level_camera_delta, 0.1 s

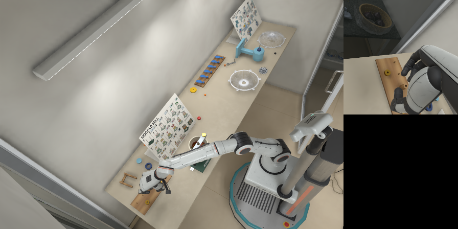R -337 1416 480, 2 100 1, -99 2 -13, 21, tips 23 36 155, 24 96 156, 9 62 105, -14 57 94, -30 55 85. Base. Camera 1527, -13 80 59, 99 16 0

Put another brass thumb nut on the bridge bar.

R463533491499493501501t500501499i500500500m500500500r500500500l500501499 B500500500
